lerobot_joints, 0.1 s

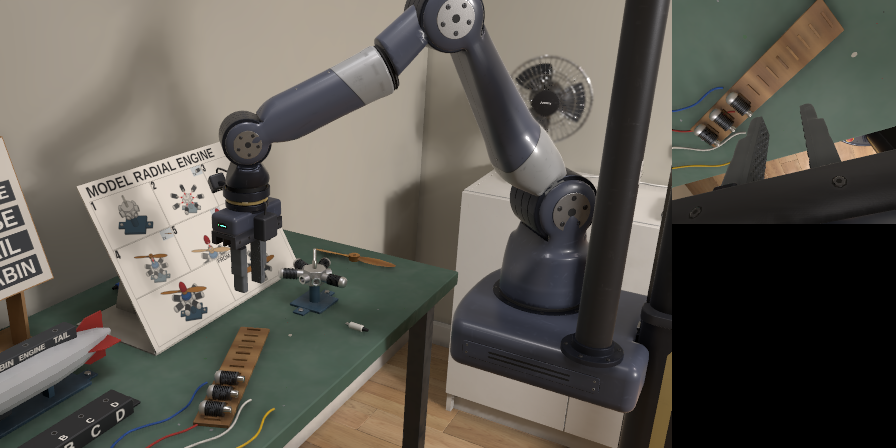R joints -44 41 74 0 65 46, 422 354 149, 0 -1 -100, -3 -100 1, 31. Torso joints 542. Base. Camera -212 1162 625, 48 -80 -35, -86 -52 2
{"j1.pos": -44.4, "j2.pos": 40.7, "j3.pos": 74.4, "j4.pos": -0.2, "j5.pos": 65.2, "j6.pos": 46.4, "grip.pos": 28, "t1.pos": 541.7, "forward.pos": 0.0, "left.pos": 0.0, "turn_left.pos": 0.0}

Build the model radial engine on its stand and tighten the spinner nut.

{"j1.pos": -48.8, "j2.pos": 46.9, "j3.pos": 68.2, "j4.pos": -0.1, "j5.pos": 64.6, "j6.pos": 36.8, "grip.pos": 28, "t1.pos": 541.6, "forward.pos": 0.0, "left.pos": -0.1, "turn_left.pos": 0.0}
